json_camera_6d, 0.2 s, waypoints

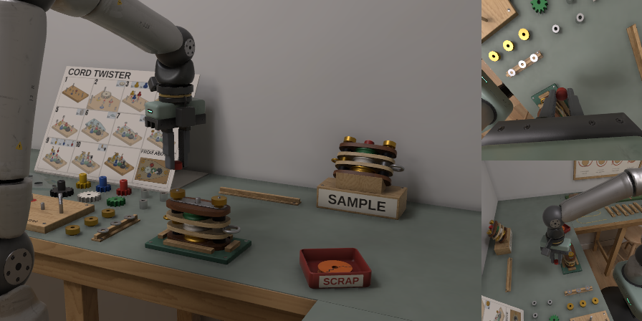R -126 2 1203, -1 97 26, 78 -15 60, 21. Camera 435, 1 -97 -25
{"arm": {"position": [-0.126, 0.002, 1.203], "rotation": [-0.623, -0.207, 0.755, 0.782, -0.155, 0.603], "gripper": 0.021}}

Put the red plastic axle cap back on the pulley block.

{"arm": {"position": [-0.106, -0.002, 1.154], "rotation": [-0.755, -0.170, 0.633, 0.656, -0.183, 0.732], "gripper": 0.000}}
